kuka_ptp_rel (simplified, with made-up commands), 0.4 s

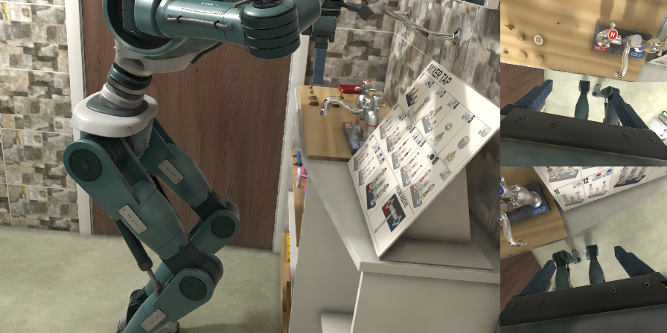R joints 91 37 -72 112 -83 107 -104, 397 -125 969, 0 0 -100, 0 -100 0, 110. L joints 90 46 -64 106 98 -115 62, 422 209 1012, 0 0 -100, 0 -100 0, 110. Torso joints 305. Base. Camera 374 -1255 1204, -9 92 -38, 99 12 7

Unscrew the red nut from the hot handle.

SET_base({forward 1.7, left 57.3, turn_left -11.86})
